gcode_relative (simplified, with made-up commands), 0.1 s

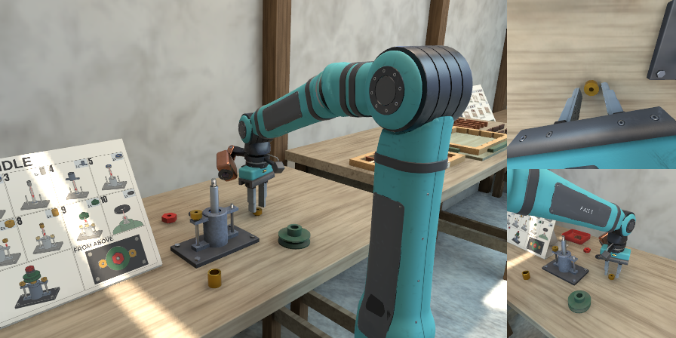R 579 -67 31, 0 0 -100, -35 94 0, 37. Base. Camera -325 541 489, 80 -52 -31, -55 -84 0

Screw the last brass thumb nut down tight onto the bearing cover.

G91 G1 X0.0 Y-0.3 Z-0.6
